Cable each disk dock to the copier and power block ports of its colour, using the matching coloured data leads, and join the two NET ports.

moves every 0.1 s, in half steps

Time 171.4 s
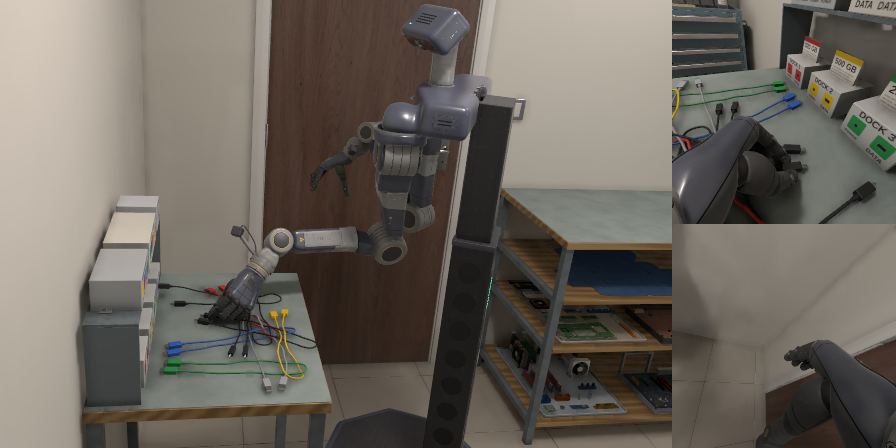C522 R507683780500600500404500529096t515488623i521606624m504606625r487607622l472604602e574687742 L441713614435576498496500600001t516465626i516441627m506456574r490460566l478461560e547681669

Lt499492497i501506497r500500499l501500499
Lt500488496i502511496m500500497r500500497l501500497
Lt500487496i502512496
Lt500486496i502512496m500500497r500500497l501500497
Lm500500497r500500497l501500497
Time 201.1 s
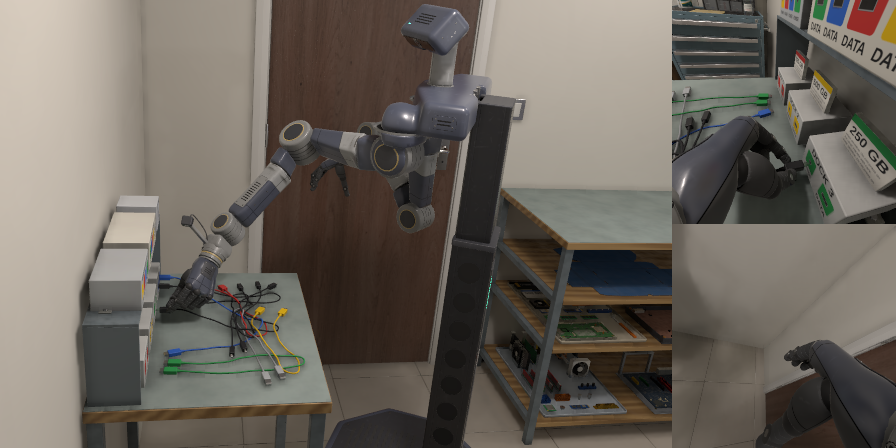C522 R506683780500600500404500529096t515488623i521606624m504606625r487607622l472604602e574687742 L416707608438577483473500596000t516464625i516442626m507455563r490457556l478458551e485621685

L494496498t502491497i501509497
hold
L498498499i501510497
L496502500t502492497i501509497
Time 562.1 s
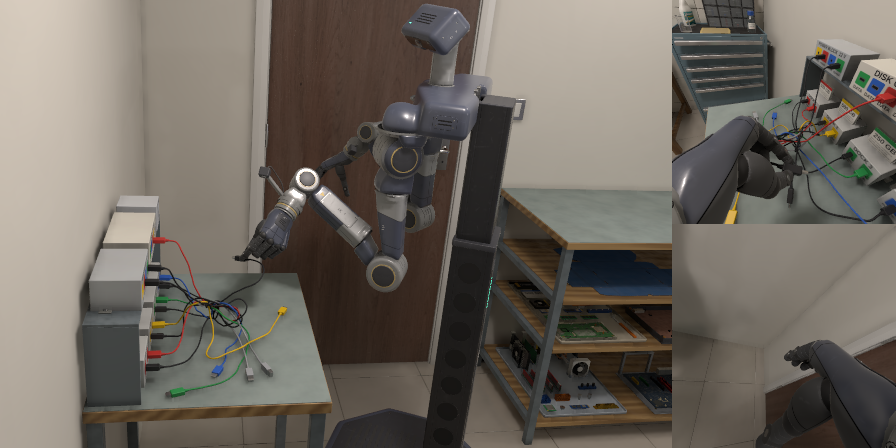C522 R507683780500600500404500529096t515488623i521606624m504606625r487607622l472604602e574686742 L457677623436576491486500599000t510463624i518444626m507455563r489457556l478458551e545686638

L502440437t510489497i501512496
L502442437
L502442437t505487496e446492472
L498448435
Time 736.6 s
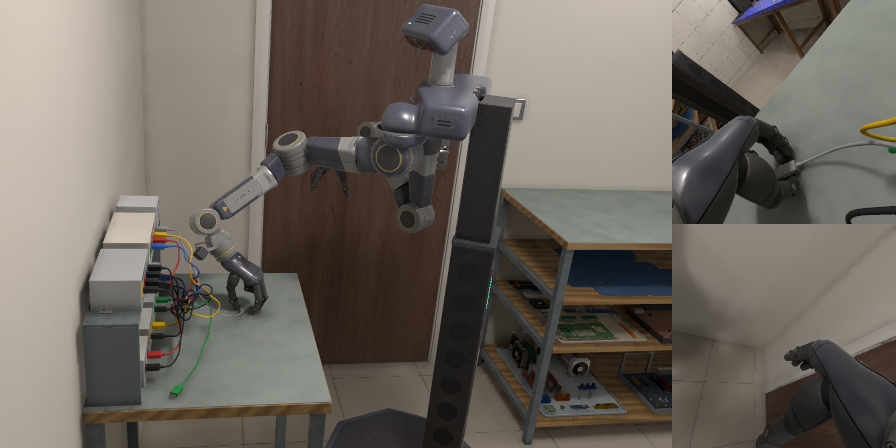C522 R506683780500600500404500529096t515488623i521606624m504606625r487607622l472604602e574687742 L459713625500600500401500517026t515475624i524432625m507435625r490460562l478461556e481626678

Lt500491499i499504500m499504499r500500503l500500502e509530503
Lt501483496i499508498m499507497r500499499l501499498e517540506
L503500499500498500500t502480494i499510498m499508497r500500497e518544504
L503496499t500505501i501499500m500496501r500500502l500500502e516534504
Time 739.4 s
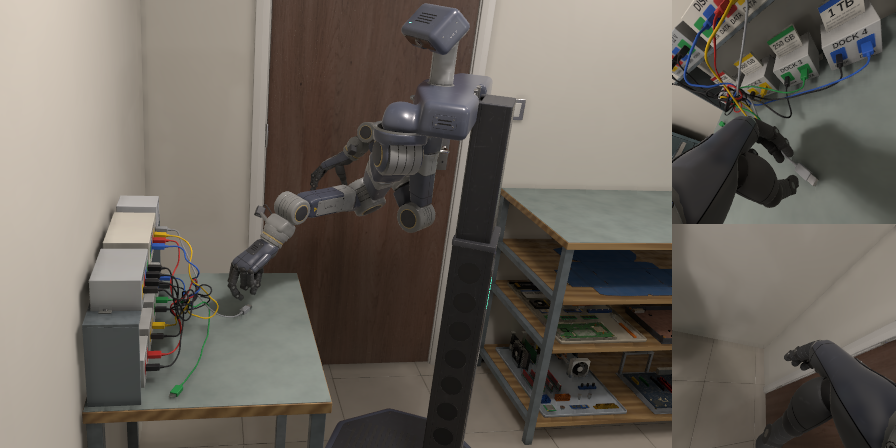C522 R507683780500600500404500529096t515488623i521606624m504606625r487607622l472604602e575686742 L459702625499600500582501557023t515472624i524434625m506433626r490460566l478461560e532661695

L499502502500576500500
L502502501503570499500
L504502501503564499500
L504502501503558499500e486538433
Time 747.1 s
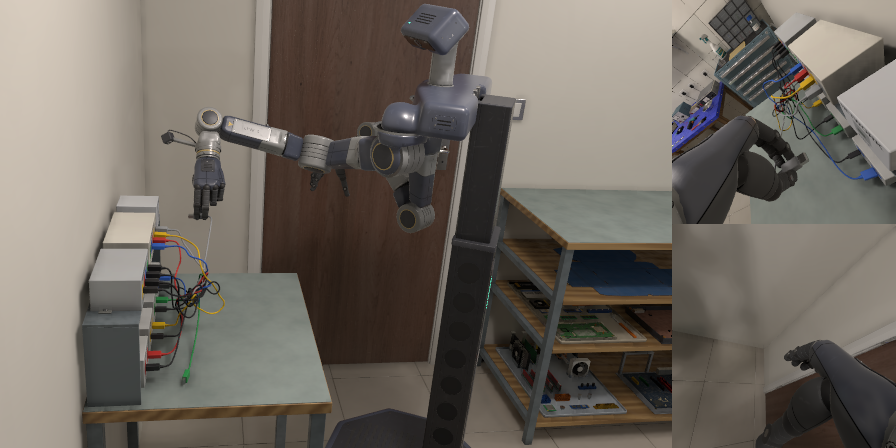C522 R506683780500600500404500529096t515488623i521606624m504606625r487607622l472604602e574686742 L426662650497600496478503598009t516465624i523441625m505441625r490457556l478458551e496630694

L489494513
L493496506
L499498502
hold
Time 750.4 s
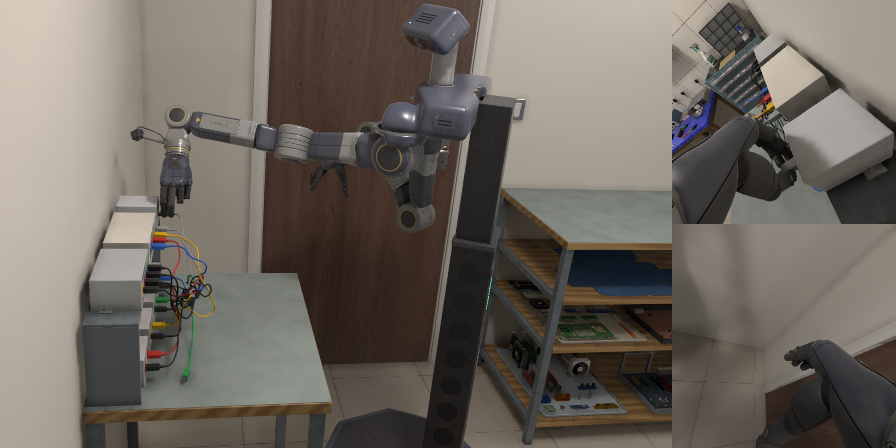C522 R507683780500600500404500529096t515488623i521606624m504606625r487607622l472604602e575686742 L405661648496600496481503598009t515465624i523441625m505441625r490457556l478458551e481621679

L489502502501494496500
L487500501503496497500m500521488
L487500501502498501500
L487502501
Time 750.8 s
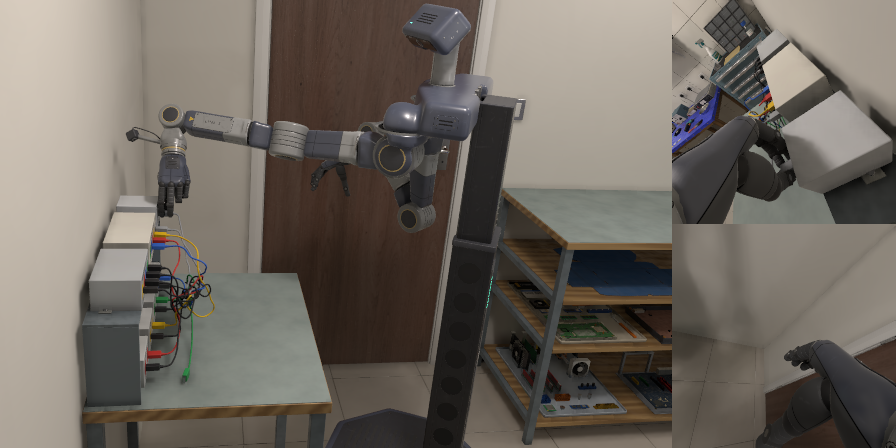C522 R507683780500600500404500529096t515488623i521606624m504606625r487607622l472604602e574686742 L404661648498600496477503597008t514464624i525441625m506441625r490457556l478458551e477617672

L487500501
L486500503
L486502503
L486502503t507461478i495521491m498521489
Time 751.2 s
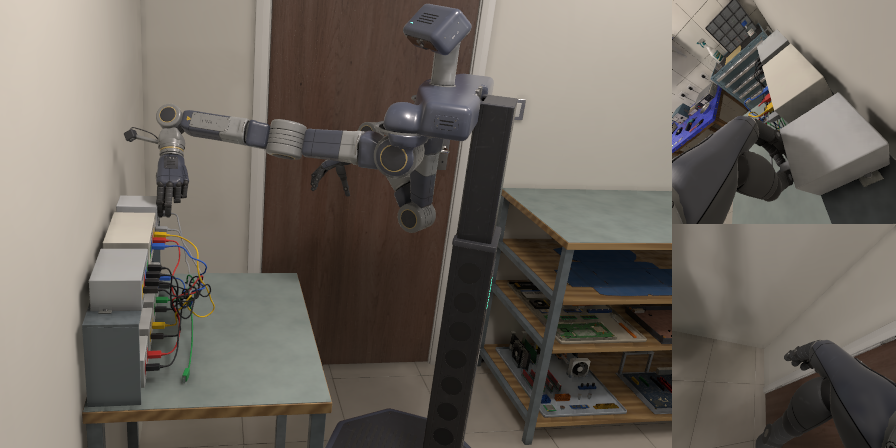C522 R507683780500600500404500529096t515488623i521606624m504606625r487607622l472604602e574686742 L404661648498600496476503597008t514464624i525441625m507440625r490457556l478458551e475616669

L484504503
L484502503
L489500502
hold
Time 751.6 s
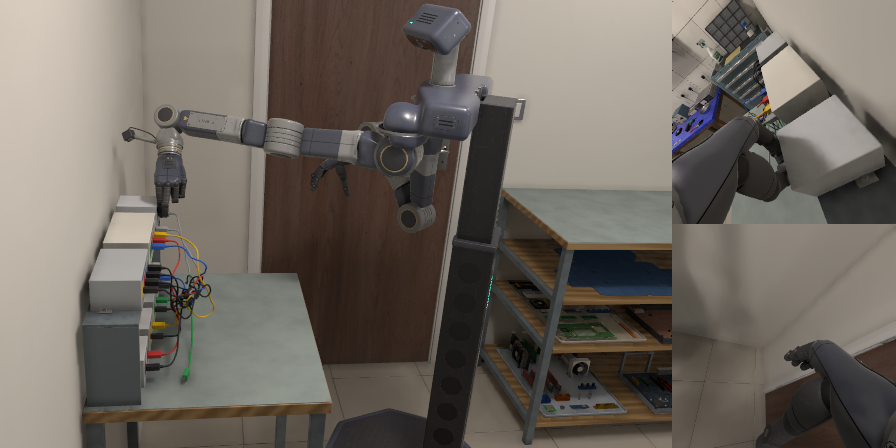C522 R507683780500600500404500529096t515488623i521606624m504606625r487607622l472604602e574686742 L402661648498600496477503597008t509463623i518440625m508440626r490457556l478458551e474614666

L490502503
hold
hold
L495500502t510466483i502519492m497519490
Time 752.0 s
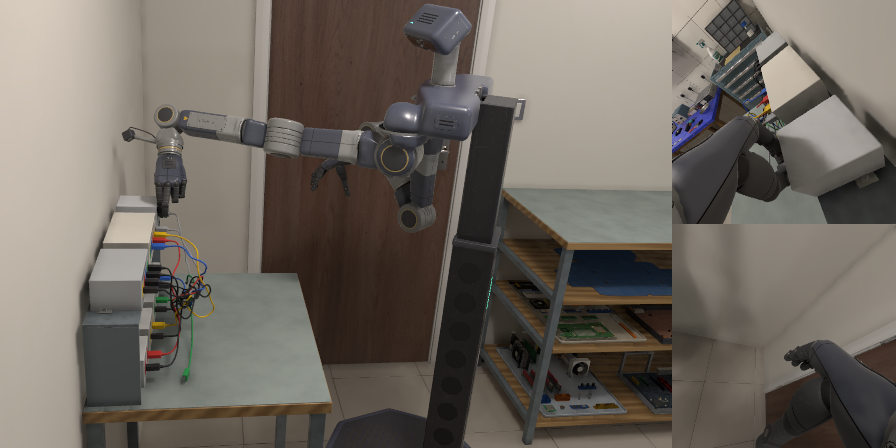C522 R507683780500600500404500529096t515488623i521606624m504606625r487607622l472604602e574686742 L402661648498600496476503597008t509463623i518440625m508440626r490457556l478458551e474614666

L503498499t509469486i502518493m497517492
L509498499t509472488i502516494m498516493
L510498502t508474489i501515495m501515493
L512498502t507475489i500514494m501514493
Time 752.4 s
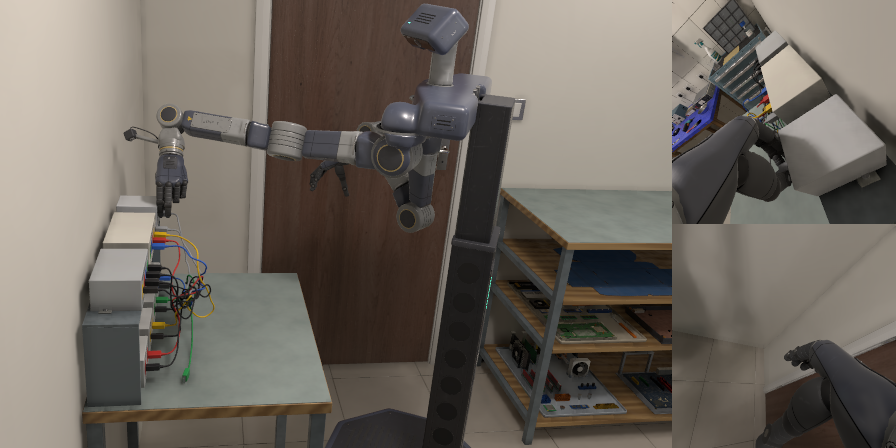C522 R506683780500600500404500529096t515488623i521606624m504606625r487607622l472604602e574686742 L403661648497600496477503597009t511464624i522440626m505440626r490457556l478458551e477617673

L512500502t505476490i499514495
Lm500513494
Lt502477491i498513495
Lm499512495
hold
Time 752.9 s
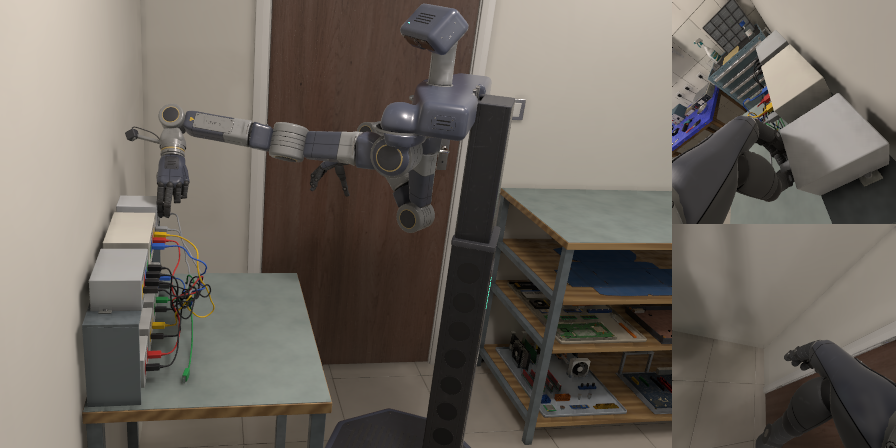C522 R506683780500600500404500529096t515488623i521606624m504606625r487607622l472604602e575686742 L404661648497600496477503597009t513465624i524441625m508440626r490457556l478458551e478618675

Lt501483494i498510497m498509497
L506498500t500494498i499503499m500503499
L503498499t500501500i500499500m501499500
Lt500502500i500498500m501498500
L504498500t500503500i500497500m500497500
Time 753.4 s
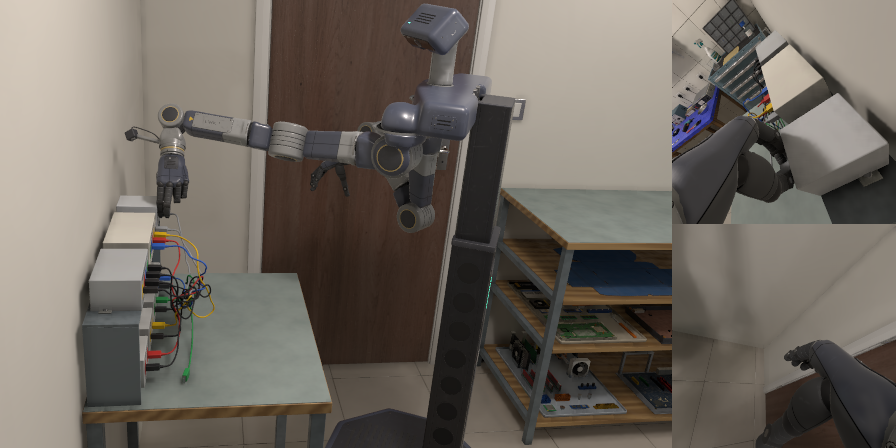C522 R507683780500600500404500529096t515488623i521606624m504606625r487607622l472604602e575686742 L404661648497600497477503597013t513467624i524439626m508438626r490457556l478458551e478618674

L506488500t500504500i500496500m500496500
L513478500t501505500i500495500m499496499r500502503l501502503
L526472503500502500500t502504500i500497500r500501503l500501503
L544474508m499499499r500502506l500501504e534512553
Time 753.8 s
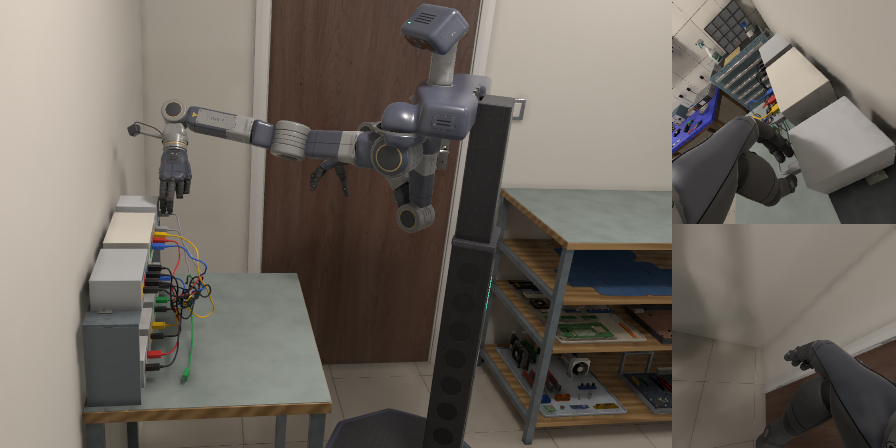C522 R506683780500600500404500529096t515488623i521606624m504606625r487607622l472604602e575686742 L406657648497600497478503598022t514471624i524434626m507434625r490458558l478459553e480618678

L562482510502502501500m499500500r500501503l500501502e548518567
L572492512502504501500r500500502l501502504e556526568
L571498511r500500502
L561498508501502498500l501501503
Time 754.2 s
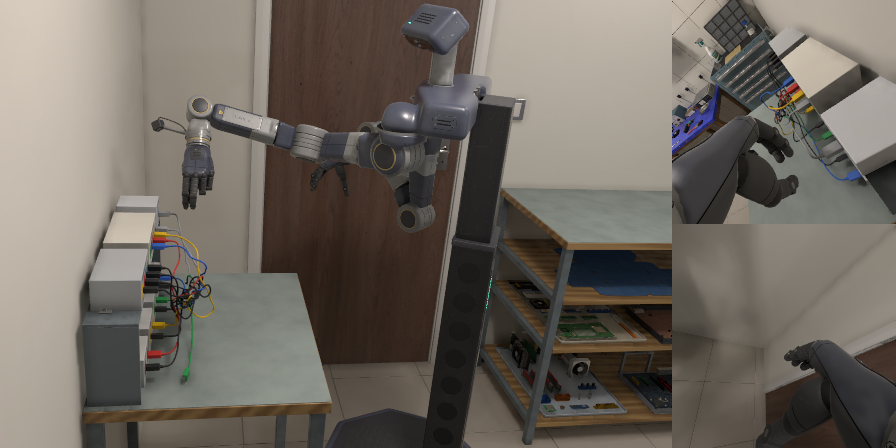C522 R507683780500600500404500529096t515488623i521606624m504606625r487607622l472604602e575686742 L420655651496600498480501598023t515472624i524434626m506434625r490459562l479461557e492624693

L547498505503504499500r500500502
L535500502r500500502l500500502
L519500501r500500502
L507498498
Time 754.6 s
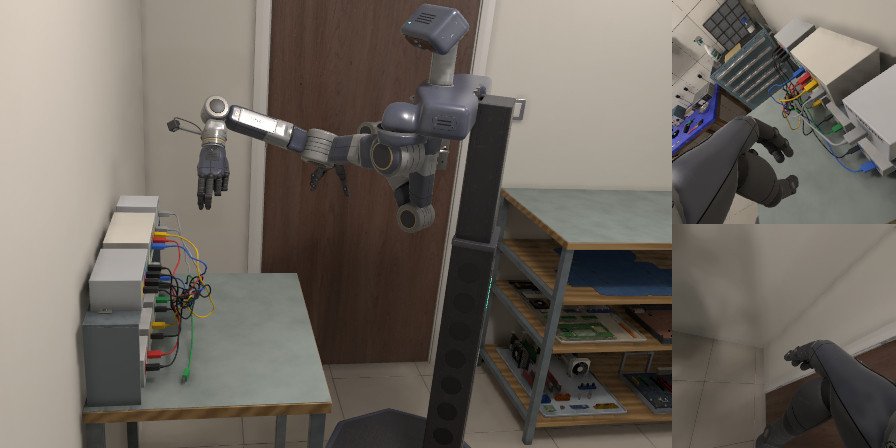C522 R507683780500600500404500529096t515488623i521606624m504606625r487607622l472604602e575686742 L428655652496600499482500598023t515472624i524434626m506434625r490459565l479461559e498627697

L503498499r500501501
Lr500501501
L500500496i500501500m500501500
L495498483502498501500t500499501
L488496468502496501500
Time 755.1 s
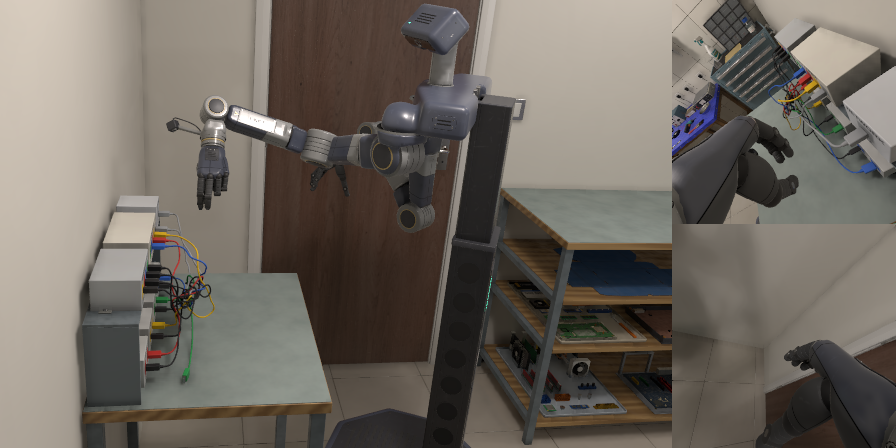C522 R507683780500600500404500529096t515488623i521606624m504606625r487607622l472604602e575686742 L427655651497600499481500598023t515472624i524435626m506434625r490460566l478461560e497627697

L479494452502496501500t500499500
L473494439500496500500e464482470
L469494427499494502500
L465492421499494502500
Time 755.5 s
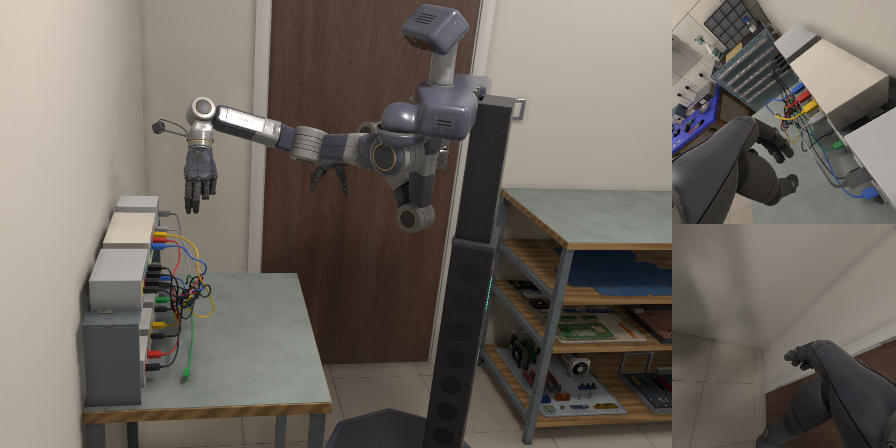C522 R506683780500600500404500529096t515488623i521606624m504606625r487607622l472604602e574686742 L421654638496600500478500597021t515471624i524435626m506435625r490460566l479461560e489624690

L463498422500494500500
L459506432
L464522453499498502500
L475534476
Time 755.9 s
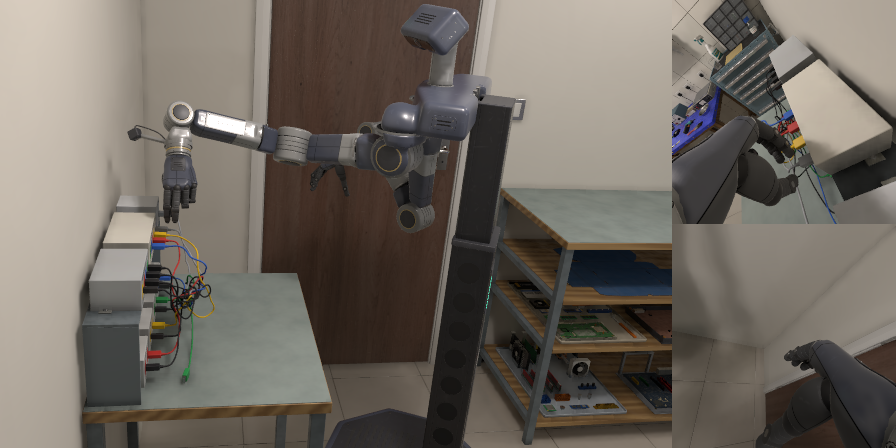C522 R506683780500600500404500529096t515488623i521606624m504606625r487607622l472604602e574686742 L413655625497600499475500597021t515471624i524435626m506435625r490460566l479461560e480622677

L488534491
L496524499
L502512501
Le499494502
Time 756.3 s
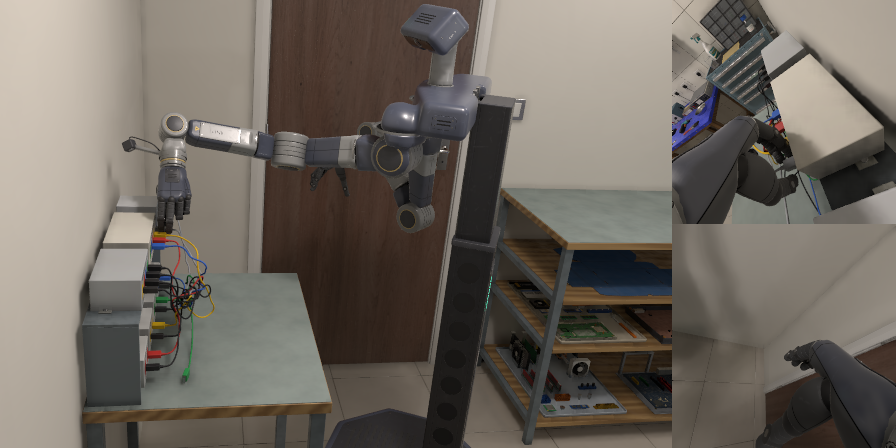C522 R506683780500600500404500529096t515488623i521606624m504606625r487607622l472604602e574686742 L410661623496600499475500597021t515471624i524435626m506435625r490460566l479461560e479624675

hold
hold
L503498497t500496500i500505500m500505500
Lt500495500i500506500
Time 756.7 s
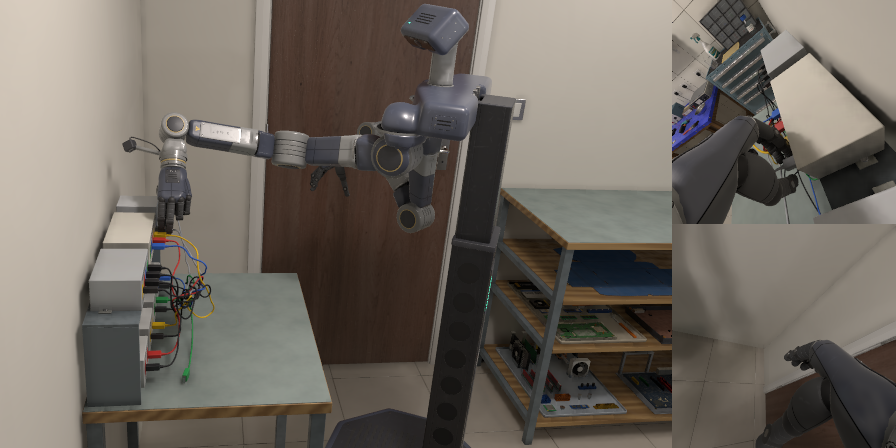C522 R506683780500600500404500529096t515488623i521606624m504606625r487607622l472604602e575686742 L410662623496600499475500597020t515471624i524436626m506436625r490460566l479461560e479624675

Li500506500m500505500
Lt500496500i500501499m500506500
Lt500496500m500506500
Lt500498499i500504499m500501499
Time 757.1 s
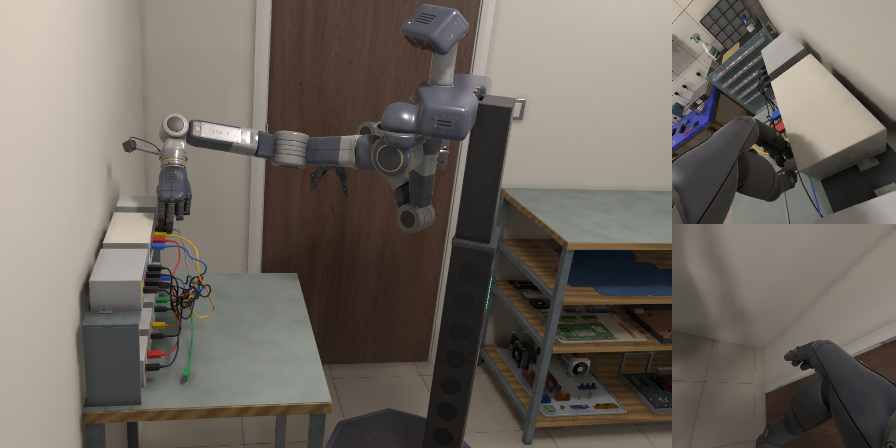C522 R506683780500600500404500529096t515488623i521606624m504606625r487607622l472604602e575686742 L410661622496600499475500597011t515466625i524439625m507441626r490460566l479461560e479624675

Lt501494498i499507499m500503498r500500499l500499498
Lt501491497i499509498m499504497r500500497l501500497
Lt501488496i498509497m499506497l501499497
L500500500t502478491i497514495m499510494r500500497l501499497
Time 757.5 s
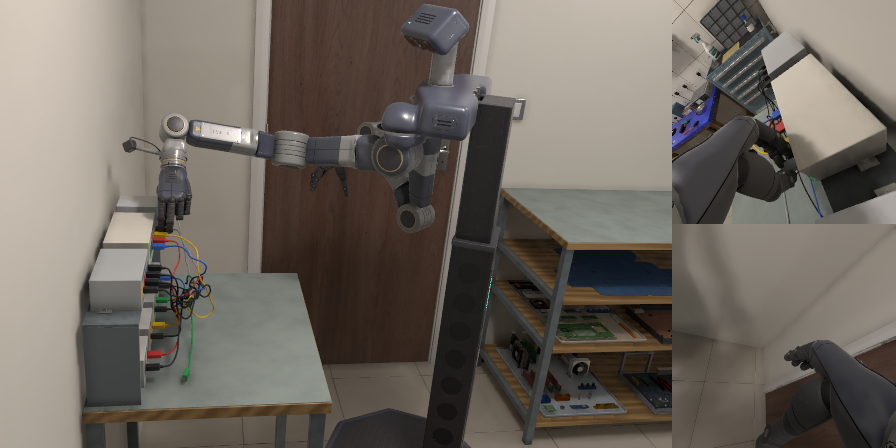C522 R506683780500600500404500529096t515488623i521606624m504606625r487607622l472604602e574686742 L410662622496600499474500597008t515465624i524441626m506443625r490460563l479461557e479624675

Lt504467484i496519492m499514492r500500497
L496498499t505467484i496520492m499515493l500500498
L494498500m500514493r500500497l500500498
L491500501m501514493l500500498
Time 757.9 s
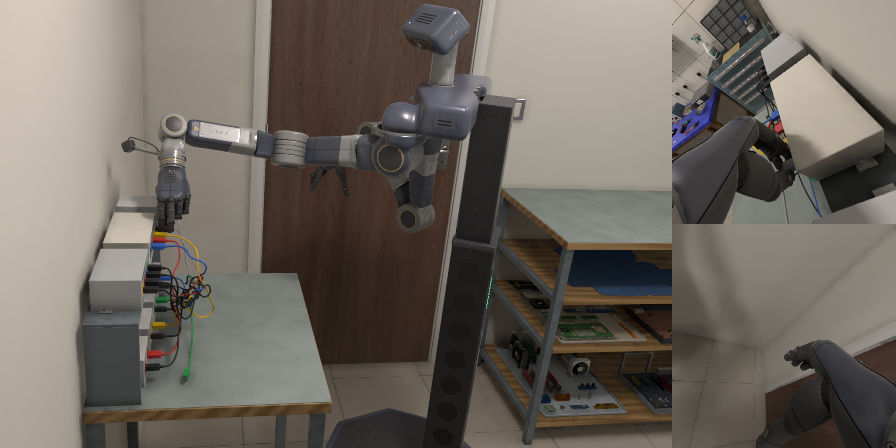C522 R507683780500600500404500529096t515488623i521606624m504606625r487607622l472604602e574686742 L410661622497600499474500597006t513464623i522440626m504444624r490460560l479460554e479623674

L489500500t506467483i498521491m502515492r500499497l500499498
L485502501501500503500
L482504502
L477502500t504466483i496521491r500499498l500499498
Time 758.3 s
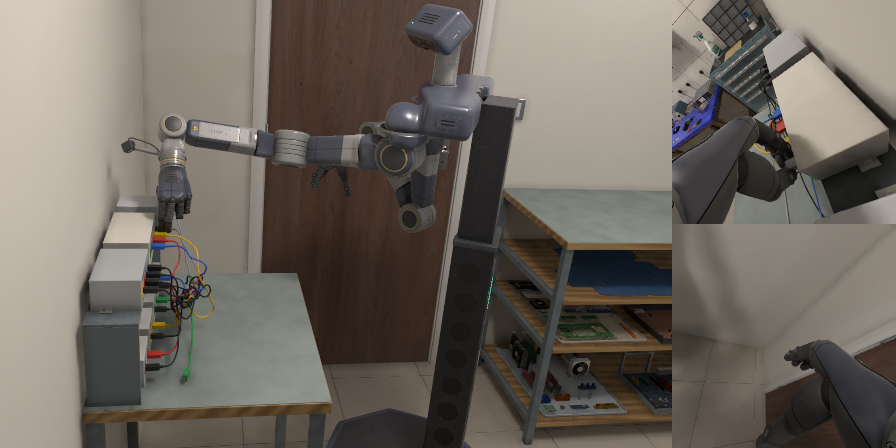C522 R508683780499600500404499529096t515488623i521606624m504606625r487607622l472604602e574686742 L411662622497600499473500596006t516464624i524441626m509443624r490459558l479459553e478623672

L475500499
L472500500
Li500522491m497516492r499499499
L474502501
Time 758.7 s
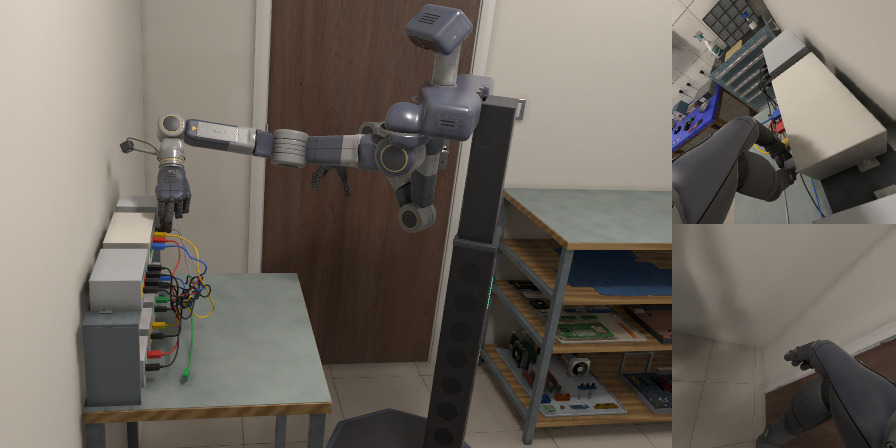C522 R508683780499600500404499529096t515488623i521606624m504606625r487607622l472604602e574686742 L410661622498600500472500596007t515463624i520440626m508443624r490458556l478458551e477622671

hold
hold
L487500500t504467484r500499500
L500500500t503476490i500516494m498511495r500500502l500501501
